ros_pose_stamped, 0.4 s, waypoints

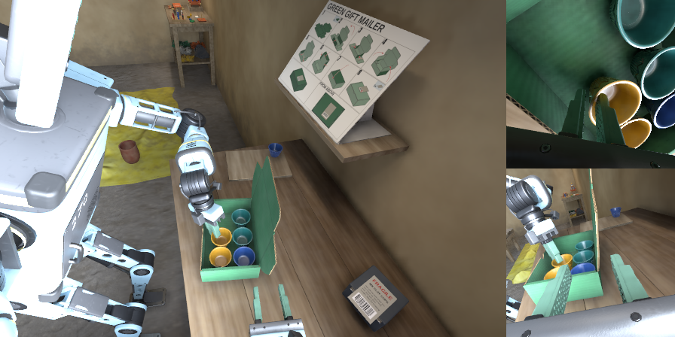R 546 -232 938, 0 99 -14, 100 0 0, 50. L 413 11 824, 22 -22 -95, 69 -66 31, 14. Base. Camera 445 -442 1553, 12 71 -69, 99 -11 6
right_pose: {position: {x: 0.5456, y: -0.2319, z: 0.9375}, orientation: {x: -0.532, y: -0.534, z: -0.466, w: 0.464}}
right_gripper: {position: 0.0497}
left_pose: {position: {x: 0.4134, y: 0.0112, z: 0.8238}, orientation: {x: 0.909, y: 0.387, z: 0.058, w: 0.145}}
left_gripper: {position: 0.0140}
base: {forward: 0.0000, left: 0.0000, turn_left: 0.000}

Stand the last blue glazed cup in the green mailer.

right_pose: {position: {x: 0.5458, y: -0.2320, z: 0.9372}, orientation: {x: -0.532, y: -0.534, z: -0.466, w: 0.464}}
left_pose: {position: {x: 0.4162, y: 0.0188, z: 0.8871}, orientation: {x: 0.909, y: 0.387, z: 0.058, w: 0.145}}
left_gripper: {position: 0.0200}
